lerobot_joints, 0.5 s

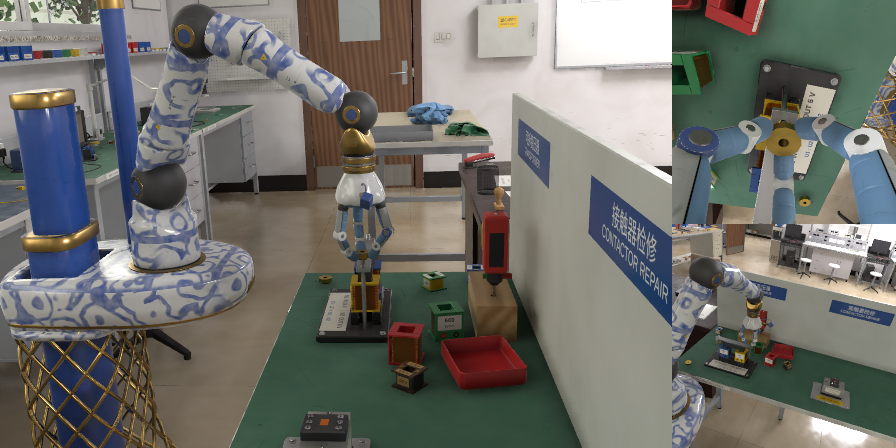R joints 39 24 24 102 -11 56 -171, 485 -151 166, 1 0 -100, -95 33 -1, 23, tips 0 -19 146, 16 9 146, -19 10 146. Torso joints 511. Base. Camera 575 -1365 545, -11 96 -26, 99 10 -4
{"j1.pos": 39.0, "j2.pos": 23.9, "j3.pos": 24.3, "j4.pos": 101.9, "j5.pos": -11.3, "j6.pos": 56.3, "j7.pos": -171.3, "grip.pos": 16, "thumb_x.pos": 0.0, "thumb_y.pos": -18.9, "thumb_z.pos": 145.9, "index_x.pos": 15.8, "index_y.pos": 9.5, "index_z.pos": 146.4, "middle_x.pos": -18.6, "middle_y.pos": 10.4, "middle_z.pos": 146.1, "t1.pos": 510.8, "forward.pos": 0.0, "left.pos": 0.0, "turn_left.pos": 0.0}

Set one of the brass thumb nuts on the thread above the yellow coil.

{"j1.pos": 38.8, "j2.pos": 24.4, "j3.pos": 24.1, "j4.pos": 102.4, "j5.pos": -11.7, "j6.pos": 55.2, "j7.pos": -171.0, "grip.pos": 5, "thumb_x.pos": 0.0, "thumb_y.pos": -10.7, "thumb_z.pos": 142.1, "index_x.pos": 4.4, "index_y.pos": 3.5, "index_z.pos": 141.2, "middle_x.pos": -7.6, "middle_y.pos": 4.0, "middle_z.pos": 140.9, "t1.pos": 510.9, "forward.pos": 0.0, "left.pos": 0.2, "turn_left.pos": 0.0}
